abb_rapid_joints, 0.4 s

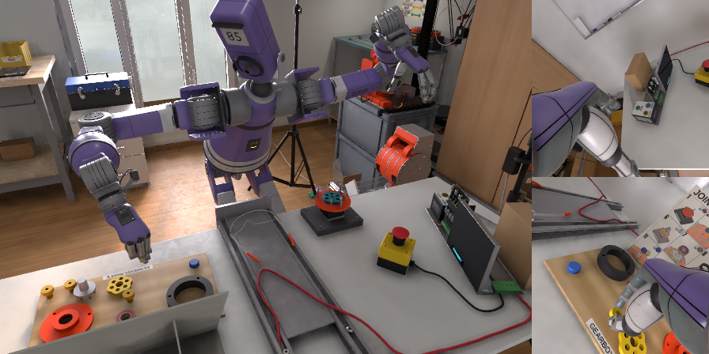R joints 142 99 -107 102 100 -56 -21, 455 -467 68, 0 0 -100, 94 35 0, 5, tips 15 31 124, 16 59 125, 7 44 69, -10 40 61. L joints 156 82 -65 119 90 -115 51, 380 372 335, 0 0 -100, -94 -34 0, 96, tips 15 12 123, 21 -106 124, 4 -106 125, -13 -107 122. Torso joints 294. Base. Camera 1212 -469 688, -79 35 -50, 41 91 -1
T_ROB_R: MoveAbsJ [142.0,98.7,-106.7,101.8,99.9,-55.6,-21.2], vmax, fine, tool0;
T_ROB_R: g_MoveTo 5.0;
T_ROB_R: Set_thumb [15.2,31.3,124.3];
T_ROB_R: Set_index [16.0,58.9,125.4];
T_ROB_R: Set_middle [6.8,43.7,69.3];
T_ROB_R: Set_ring [-10.0,40.3,61.1];
T_ROB_L: MoveAbsJ [155.9,81.9,-65.4,118.9,89.6,-115.2,50.8], vmax, fine, tool0;
T_ROB_L: g_MoveTo 96.0;
T_ROB_L: Set_thumb [15.1,12.0,123.1];
T_ROB_L: Set_index [21.1,-105.7,124.2];
T_ROB_L: Set_middle [4.0,-106.2,125.3];
T_ROB_L: Set_ring [-12.5,-106.9,121.6];
Set_torso [293.5];
Set_base [0.0,0.0,0.0];

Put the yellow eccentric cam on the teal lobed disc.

T_ROB_R: MoveAbsJ [144.3,95.5,-94.1,112.1,97.0,-67.8,-4.4], vmax, fine, tool0;
T_ROB_R: g_MoveTo 0.0;
T_ROB_R: Set_thumb [15.1,36.9,123.4];
T_ROB_R: Set_index [16.6,54.3,124.3];
T_ROB_R: Set_middle [6.7,43.6,69.8];
T_ROB_R: Set_ring [-10.1,40.3,61.9];
Set_base [-0.1,0.2,0.0];
